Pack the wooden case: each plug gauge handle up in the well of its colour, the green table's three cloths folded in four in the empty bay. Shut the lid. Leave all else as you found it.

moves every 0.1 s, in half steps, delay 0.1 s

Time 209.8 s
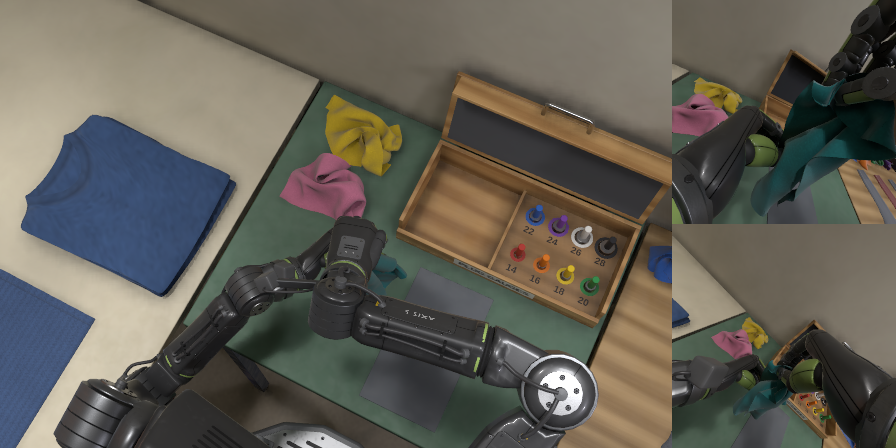C569 R485806352503598517519482597000t516547622i519559626m505555626r487549622l472550609e551763291 L497835357592534482480500402000t515461626i522445627m504450627r487451622l472450610e395861303

Lt505461481i497519491m502512494
Lt505459478i497523489m502513493
hold
Lm503511494
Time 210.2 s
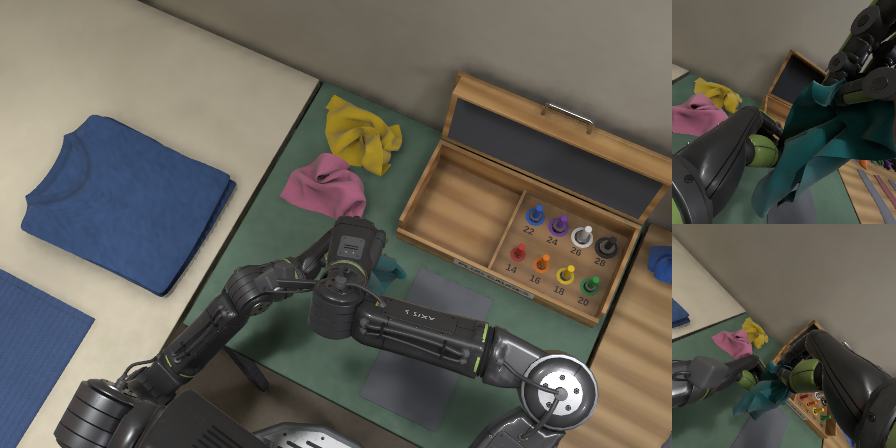C569 R485806352503598517519482597000t516547622i519559626m505555626r487549622l472550609e551763291 L497835357592534482480500402000t516460625i523446626m502452626r487453622l473451609e395861303

hold
Lt504460479
hold
hold
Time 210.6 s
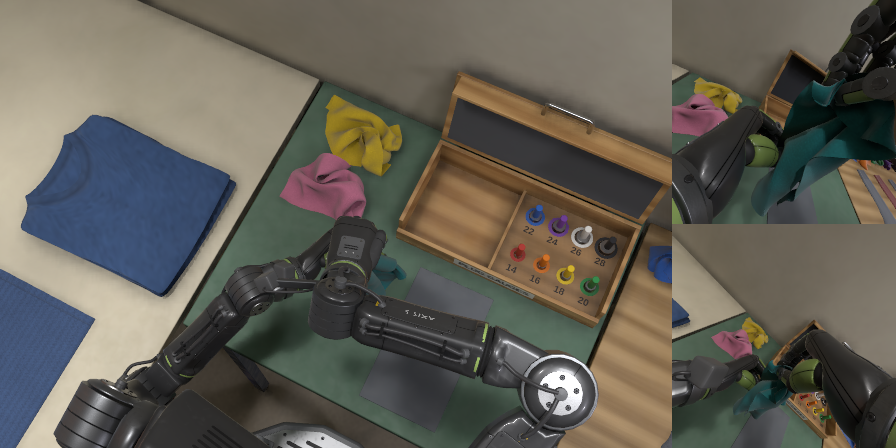C569 R485806352503598517519482597000t516547622i519559626m505555626r487549622l472550609e551763291 L497835357592534482480500402000t516459625i523445627m505452626r487453622l473451609e395861303

Lm500512493
hold
hold
hold
hold
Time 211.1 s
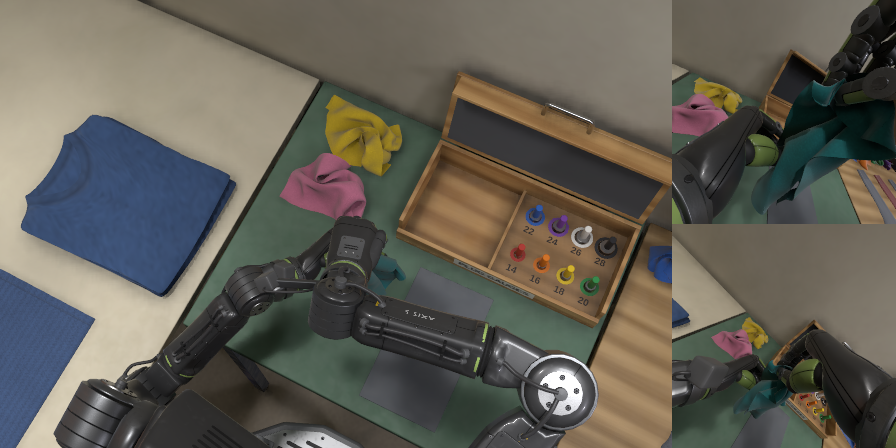C569 R485806352503598517519482597000t516547622i519559626m505555626r487549622l472550609e551763291 L497835357592534482480500402000t517457625i523445627m504456624r487453622l473451609e395861303

hold
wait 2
L489494502499502503500
L476490507501504504500
L463486513502504506500
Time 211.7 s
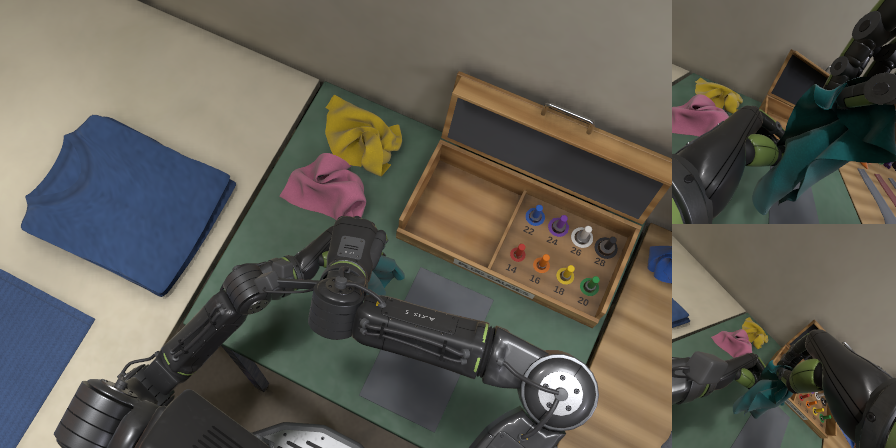C569 R485806352503598517519482597000t516547622i519559626m505555626r487549622l472550609e551763291 L496835357592535481479500402000t517457625i523445627m504456624r487453622l473451609e394861304

L454484517503506508500
L449482518503506508500m501507496
L449482518501506509500
L449482518501508509500
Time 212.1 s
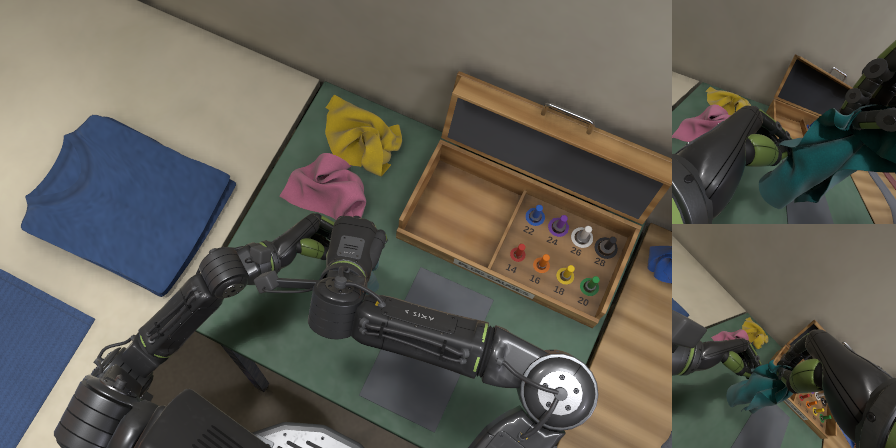C569 R485806352503598517519482597000t516547622i519559626m505555626r487549622l472550609e551763291 L486832361589541478476500403000t517457625i523444627m505455625r487453622l473451609e385858311

L449480518503508508500i496524489m499508495
L451482517503508508500
L452482516503506508500
L461484514503506508500
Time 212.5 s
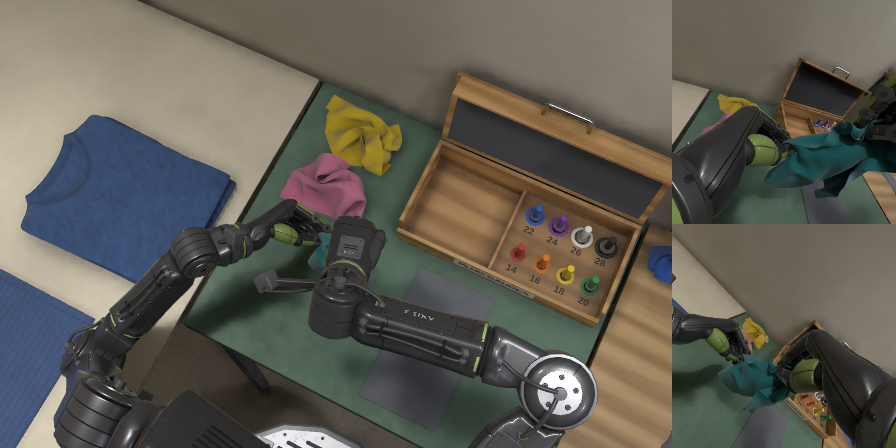C569 R485807352503598517519482597000t516547622i519559626m505555626r487549622l472550609e551763291 L475829365584547474470500404000t518457625i523444627m504456624r487453622l473451609e374851318

L474488508502504506500
L487494502
hold
hold
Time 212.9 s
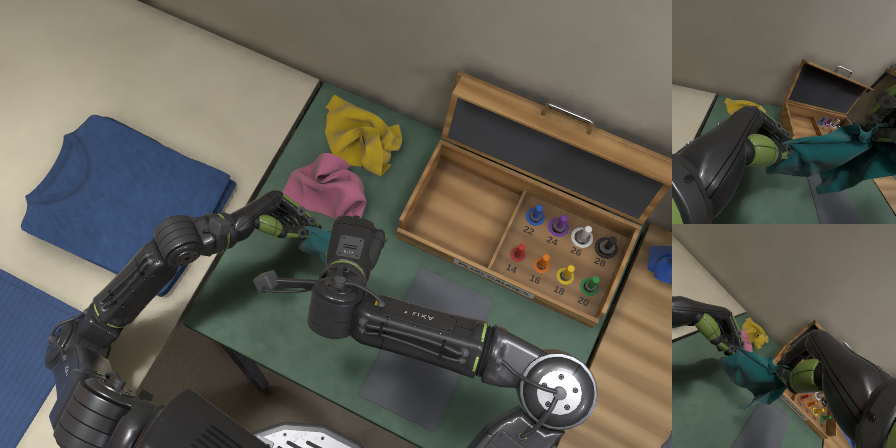C569 R485807353503598517519482597000t516547622i519559626m505555626r487549622l472550609e551763291 L469828367582550473468500405000t518457625i523444627m504456624r487453622l473451609e369847320

hold
hold
hold
hold
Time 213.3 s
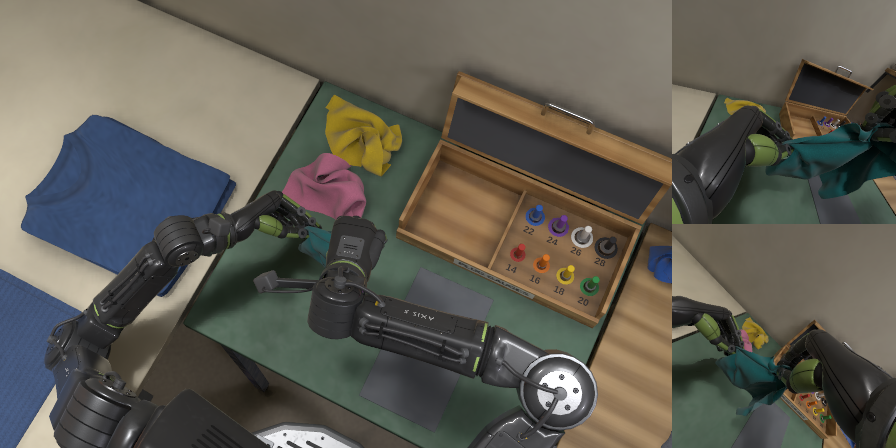C569 R485807353503598517519482597000t516547622i519559626m505555626r487549622l472550609e551763291 L470828367582550473468500405000t518457625i523444627m504456624r487453622l473451609e369847320

hold
hold
hold
hold
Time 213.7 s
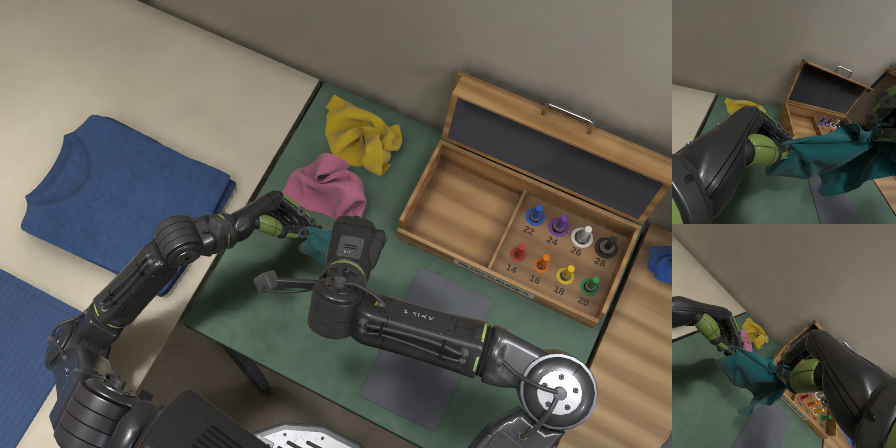C569 R485807353503598517519482597000t516547622i519559626m505555626r487549622l472550609e551763291 L470828367582550473468500405000t518457625i523444627m504456624r487453622l473451609e369847320

hold
hold
hold
hold
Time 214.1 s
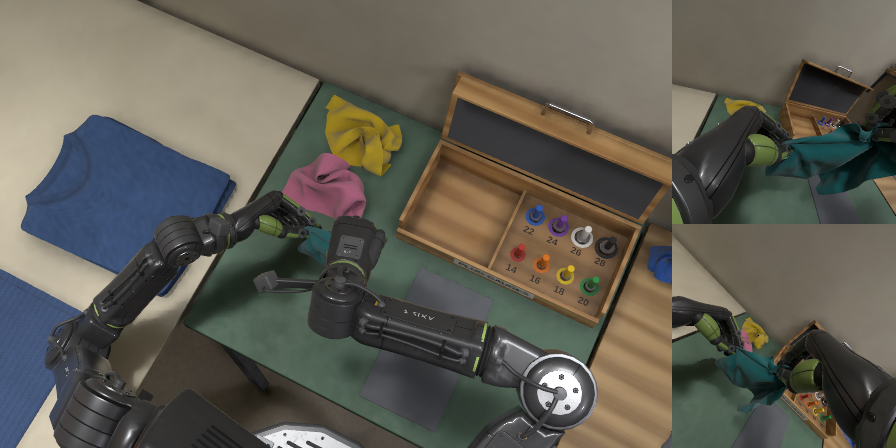C569 R485807353503598517519482597000t516547622i519559626m505555626r487549622l472550609e551763291 L470828367582550473468500405000t518457625i523444627m504456624r487453622l473451609e369847320

hold
hold
hold
hold
